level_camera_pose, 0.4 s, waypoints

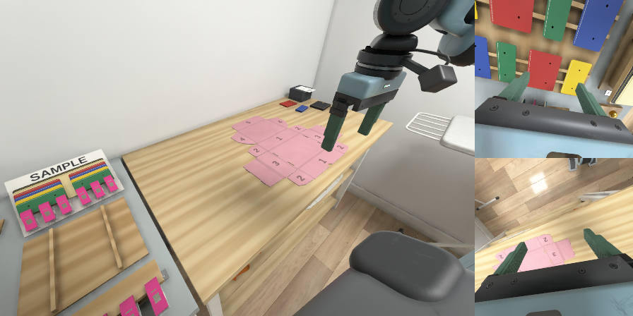R 228 193 318, 0 100 0, -87 0 -50, 110. L -687 373 -5, 1 100 0, 59 -1 -81, 89. Base. Camera 466, 0 62 78, 100 0 0
R557548329500600500413500450110 L328593249501600500559499419089 B500500500

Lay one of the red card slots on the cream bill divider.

L323602252500600500558500419089
